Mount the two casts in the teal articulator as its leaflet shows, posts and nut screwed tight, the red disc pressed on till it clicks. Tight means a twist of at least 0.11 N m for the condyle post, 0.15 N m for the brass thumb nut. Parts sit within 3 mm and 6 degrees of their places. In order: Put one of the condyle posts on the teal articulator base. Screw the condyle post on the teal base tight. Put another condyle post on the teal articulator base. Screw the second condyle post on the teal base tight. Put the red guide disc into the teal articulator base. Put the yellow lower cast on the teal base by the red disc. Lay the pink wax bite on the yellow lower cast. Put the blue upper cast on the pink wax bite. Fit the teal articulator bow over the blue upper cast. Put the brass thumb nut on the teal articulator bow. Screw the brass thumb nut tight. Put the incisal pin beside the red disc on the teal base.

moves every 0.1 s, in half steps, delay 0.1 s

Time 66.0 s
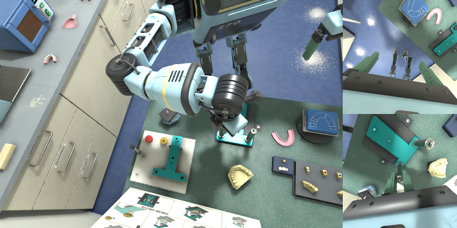C565 R515662306499600500540500408017e447622337 L591633349500600499403500475110e655600386

R500500500499614497500
R500500500499614497500e497496501
R500500500499614497500
R500502500499614497500e495490504 Le502500501
R500502500499614497500
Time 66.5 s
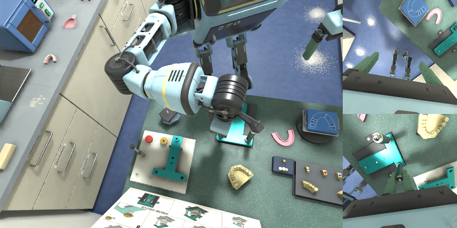C565 R515662306499600500440499420017e447620338 L591633349500600499403500475110e655600386

R500502500499614497500
R500502500499614497500e495490504
R500502500501614498500
R500502500501614498500
R500502500501614498500
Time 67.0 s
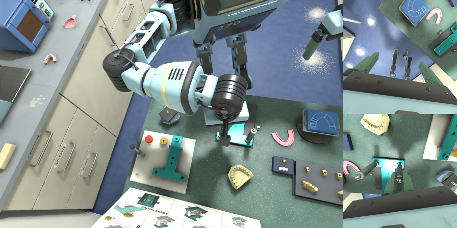C565 R515662306499600500400499503017e446618338 L591633350500600499403500475110e655599386

R500502500501614498500e495490504
R500502500499614497500
R499502502499614497500
R499502502499614497500
R499502502499596497500e495492504
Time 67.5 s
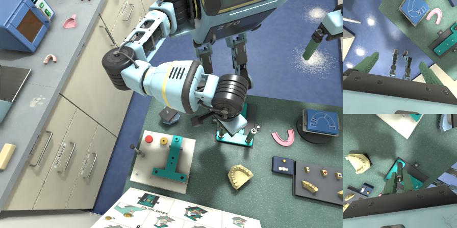C565 R515662306499600500454500589017e447616339 L591633349500600499403500475110e655599386

R499502502499552497500
R499502502499516497500
hold
hold
R500500500500500500500
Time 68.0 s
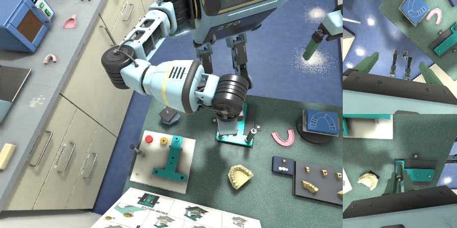C565 R515662306499600500497500600017e447615339 L591633349500600499403500475110e655599386

hold
hold
hold
R500500500500500500500
hold
hold
hold
R500500500500500500511
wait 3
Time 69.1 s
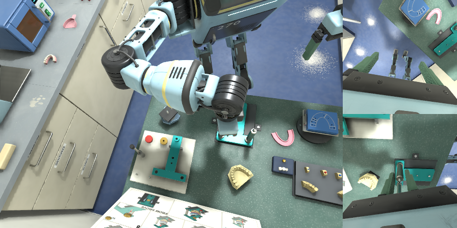C565 R515662306499600500497500600028e447615339 L591633349500600499403500475110e655599386

R500500500500494500500
R500500500499460497500
R500500500499420497500
R499502502498398499500e498508499
R499502502499390502500
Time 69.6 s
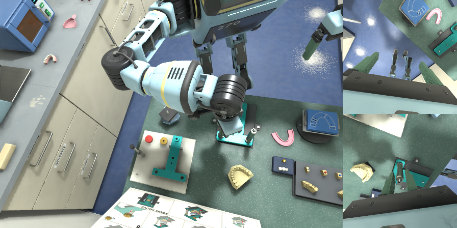C565 R515662306500600500450501587028e446617339 L591633349500600499403500475110e655599386

R500500500499386502500
R501500498499386502500e501508498
R500500500499386502500
R500500500499386502500e501506498
R500500500500386500500
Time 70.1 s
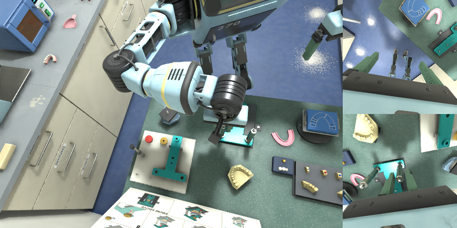C565 R515662306500600499400500510028e446619338 L591633349500600499403500475110e655600386

R500500500500386500500e500502500
R500502500499388502500
R500500500499386502500
R500500500499386502500
R501500498497386501500e501502498
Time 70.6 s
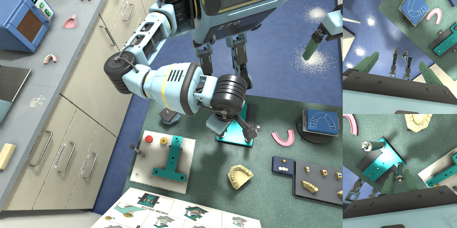C565 R515662306500600500452500413028e447621338 L591633349500600499403500475110e655599386

R500500500499386502500
R500500500499386502500
R500500500500386500500e497504501
R498500499500386500500
R498498499499386502500
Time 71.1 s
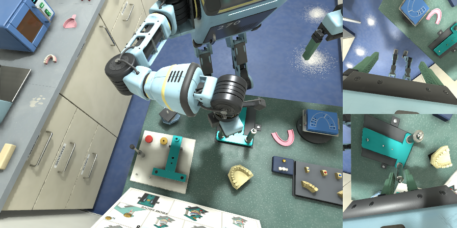C565 R515662306500600500543500410028e447622338 L591633349500600499403500475110e655599386

R500502500499388502500
R503500499498388499500e497502501
R500500500497386501500
R500498500499386502500
R500500500499386502500e500502500
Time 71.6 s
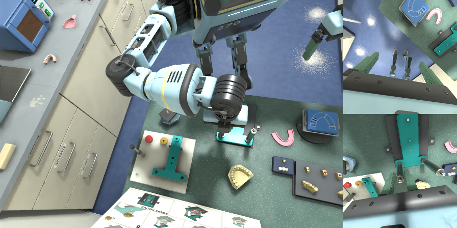C565 R515662305500600500600500504028e447624337 L591633350500600499403500475110e655599386

R500502500499386502500
R498500499500388500481
R500502500500420500500
R500500500500464500500
hold
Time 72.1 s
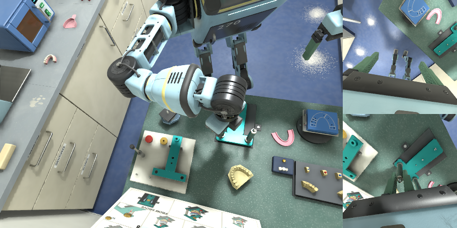C565 R515662306500600500568500573017e447625337 L591633350500600499403500475110e655599386

R498500499500502500500
R498500499500534500500
R498500499500580500500e496490503
R498500499500606500500
R498500499500614500500
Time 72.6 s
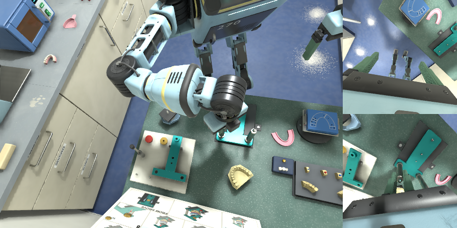C565 R515662305500600500590500543017e447624337 L591633350500600499403500475110e655599386

R498500499500614500500
R500500500501614498500e496492503
R500500500501614498500
R500500500501614498500
R500500500501614498500e499494502 Le500502500
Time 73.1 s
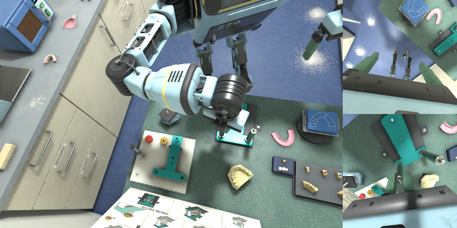C565 R515662305499600499575500434017e447623337 L591633349500600499403500475110e655599386

R500500500502614497500
R500500500502614497500
R500500500502614497500e494494503
R500500500499614497500
R500500500499614497500
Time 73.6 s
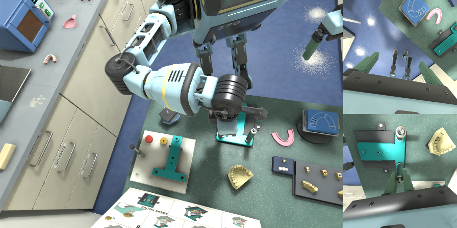C565 R515662306499600500490500400017e447621338 L591633349500600499403500475110e655599386

R500500500501614498500e497496501
R500500500499614497500
R500500500499614497500e495492502
R500502500499614497500
R500502500499614497500e496490503 Le499498502
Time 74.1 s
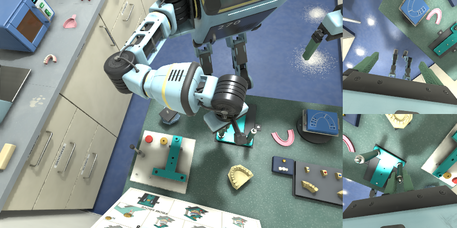C565 R515662306499600500408499460017e447620338 L591633349500600499403500475110e655599386

R500502500501614498500
R500502500501614498500
R500502500499614497500e495490504
R500502500499614497500
R500502500499614497500
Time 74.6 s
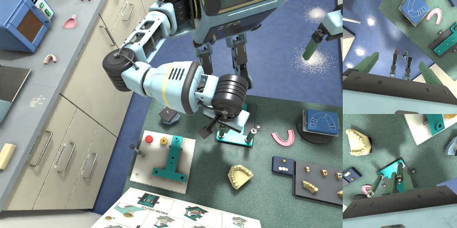C565 R515662306499600500427499568017e447617338 L591633350500600499403500475110e655599387

R500502500499612497500e496496503
R500502500500612496500
R500502500499580497500
R499502502499536497500
hold
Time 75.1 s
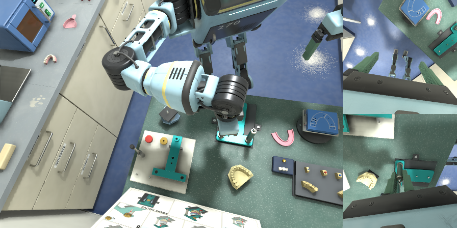C565 R515662306499600500496500600017e447616339 L591633349500600499403500475110e655599387

hold
R500500500500500500500
hold
hold
hold
hold
R499500502500500500511
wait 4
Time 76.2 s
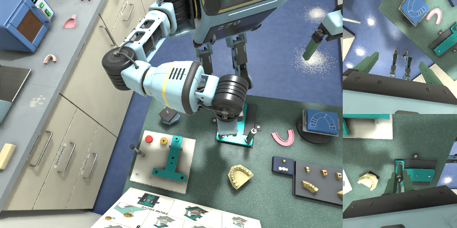C565 R515662306499600500497500600017e447616338 L591633349500600499403500475110e655599387

hold
hold
hold
R501500498499474497500
R500500500499432497500
R500502500498404499500
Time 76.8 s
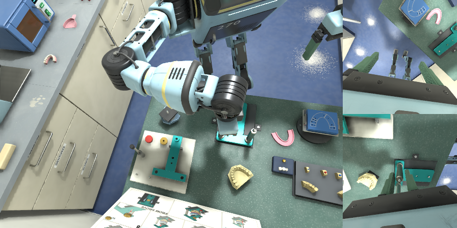C565 R515662306499600500490500600028e446617339 L591633349500600499403500475110e655599387

R500502500499396502500e497504501
R500500500499396502500
R500498500499394502500
R500500500499394502500
R501500498500394500500e500504500
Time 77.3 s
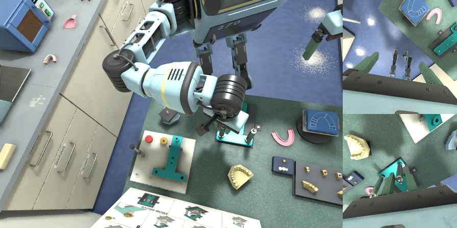C565 R515662306500600500414500551028e446619338 L591633350500600499403500475110e655599387

R500500500500394500500
R500500500499394502500
R500502500499418502481
R500500500500460500500
hold
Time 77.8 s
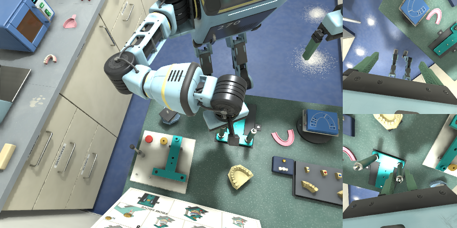C565 R515662306500600500407500462024e446621338 L591633350500600499403500475110e655599387

hold
R500500500500520500500e500492500
R500500500500556500500
R500500500500582500500
R500500500501588498500e500494500
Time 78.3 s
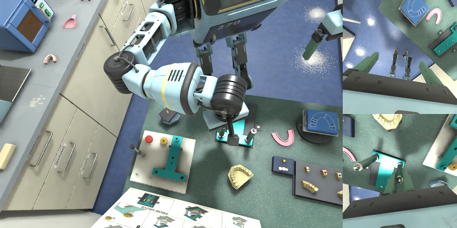C565 R515662306500600500403500476017e446620338 L591633350500600499403500475110e655599387

R500500500501588498500
R500500500501590498500
R500500500501592498500e496492503 Le499500502
R500500500501594498500
R499500502501574498500
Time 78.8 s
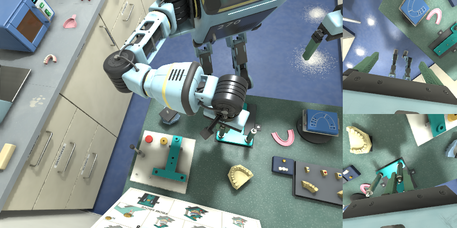C565 R515663306499600500421499562017e447618338 L591634349500600499403500475110e655598387

R498500499499538497500
hold
hold
R500500500500500500500
hold
hold
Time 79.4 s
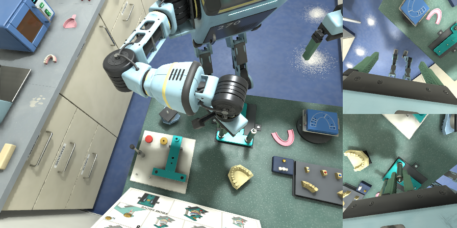C565 R516663306499600500439500579017e447618338 L591633349500600499403500475110e655598387

hold
R498500499500500500521
hold
R500500500
hold
hold
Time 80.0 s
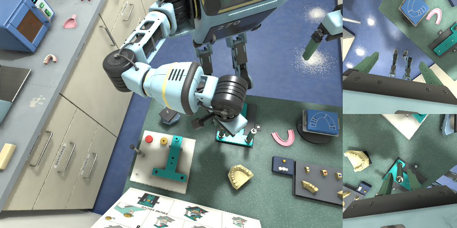C565 R515663306499600500439500579038e447618338 L591633349500600499403500475110e655598387

hold
R499488502
R496474500498502499500
R488454500
R476442503500500500500
R453450502500494500500
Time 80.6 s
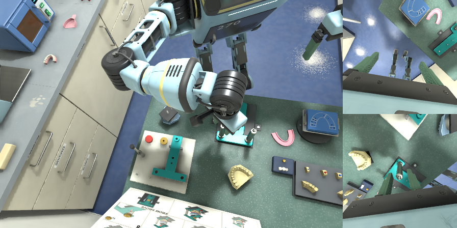C565 R514657306500600499440500580038e446616339 L591633349500600499403500475110e655598387

R431472501500490500503
R411504499500488500500e437510536
R400528499500484500500e428524543
R397544500502482501500e427528549
R399552501502482501504
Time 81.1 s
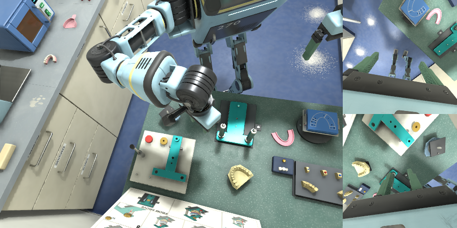C565 R492654306500600499431501572041e428619350 L591633349500600499403500475110e655598387

R399552501500482500500
R397552500499480502500
R397552500499482502500
R401550502500484500503
R410546501500488500500
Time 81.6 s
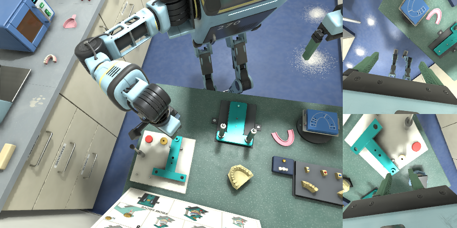C565 R468667306500600500420500561045e416626362 L591633350500600499403500475110e655598387

R425538499499490502500
R448526499499494502500
R468516500
hold
R496502500
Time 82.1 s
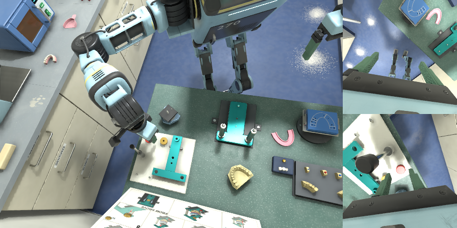C565 R450676306500600499416500554048e409630371 L591633349500600499403500475110e655598387

hold
hold
R502512501502498501500
R503524499
R501530498502500501500
R498526499
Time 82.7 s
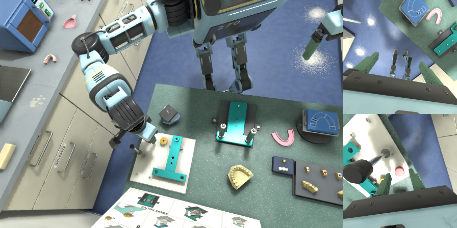C565 R450679306499600500416499553048e409630371 L591633350500600499403500475110e655598387

R500516500
hold
hold
R500500500500500500460
R500500500500500500460
